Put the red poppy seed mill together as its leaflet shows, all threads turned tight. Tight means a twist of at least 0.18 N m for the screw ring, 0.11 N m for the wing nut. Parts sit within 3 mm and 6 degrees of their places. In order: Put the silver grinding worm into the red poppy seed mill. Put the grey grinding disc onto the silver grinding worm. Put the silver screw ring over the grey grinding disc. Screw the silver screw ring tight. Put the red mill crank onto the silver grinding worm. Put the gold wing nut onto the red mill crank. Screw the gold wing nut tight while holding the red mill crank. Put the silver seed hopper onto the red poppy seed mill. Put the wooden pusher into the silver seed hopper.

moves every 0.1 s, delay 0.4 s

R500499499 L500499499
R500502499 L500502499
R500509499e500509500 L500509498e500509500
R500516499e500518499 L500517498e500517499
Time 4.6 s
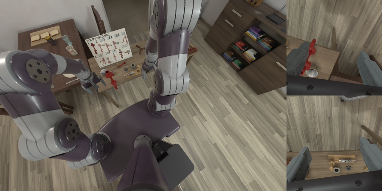C570 R512652343500600500417500444094e519537306 L422655317500600500417501444094e434547271

R500519498e500521498 L500520499e500521499
R500517498e500519498 L500517499e501519498
R500512499e500514498 L501512498e501514499
hold
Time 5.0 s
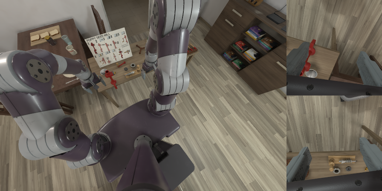C570 R512653343500600500417500444094e519536306 L422655317501600500417500444094e433546272

hold
L500499499
hold
hold
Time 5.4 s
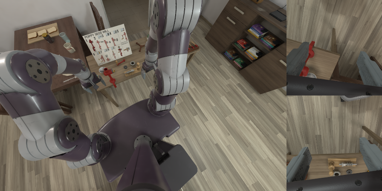C570 R512652343500600500417500444094e519536305 L422655317500600500417501444094e434546271

B502499500
B508497498
B518494495
B528491491
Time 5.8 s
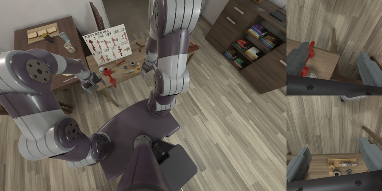C570 R512652343500600500417500444094e519537306 L422655317500600500417501444094e434547271

B538487488
B547484486
B553482485
B558480483
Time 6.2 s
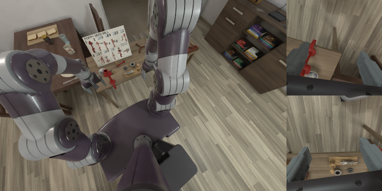C569 R512652344500600501417500444094e519537306 L422654318500600501417501444094e433547272

B561479482
B563478482
B562478482
B559480483
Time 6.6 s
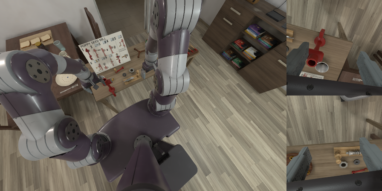C569 R512652343500600500417500444094e520537303 L422655317501600500417501444094e434547268

B554482484
B548484486
B540486488
B531489491
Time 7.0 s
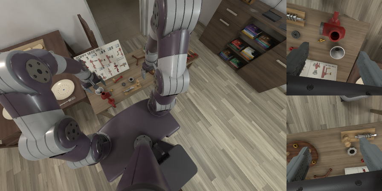C570 R512652343500600500417500444094e520537302 L422655317501600500417501444094e435547267

B521493494
B510497497
hold
hold
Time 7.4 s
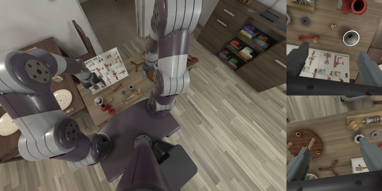C570 R513652342500600500417500444094e520537304 L423655316501600500417500444094e434546270

hold
hold
hold
hold
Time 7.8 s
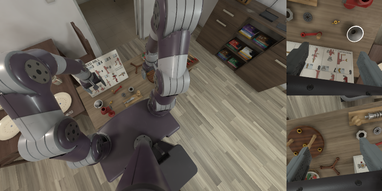C570 R513652342500600500417500444094e520536304 L423655316500600500417500444094e434546270

R500499498
hold
L500499498
R500499499500500500460
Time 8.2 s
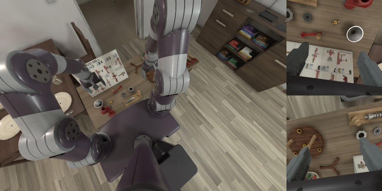C570 R512652343500600500417500444094e519537305 L422655317501600500417500444094e434547271

R493505496500495500460 L495496501
R485512491500488500469 L488491502
R476525486500480500500 L479486504
R469537483500473500500 L470481507
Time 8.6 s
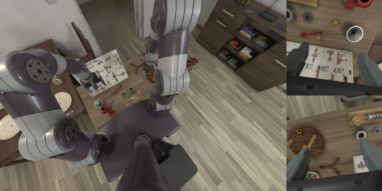C569 R512652343500600500417500444094e519537306 L422655317500600500417501444094e434547272

R466545481500469501500 L468480508
R467549481500467501500 L471481507
R470551482500466501500 L479485505
R471552483500464501500 L487490503
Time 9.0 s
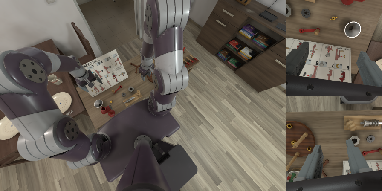C569 R505661339500600500431500427046e515539310 L416650319501600500417501444094e431546271

R474553484501461502500 L493494501
R477554486501458502500
R483553488500459501500e465553512
R488548492500462501500
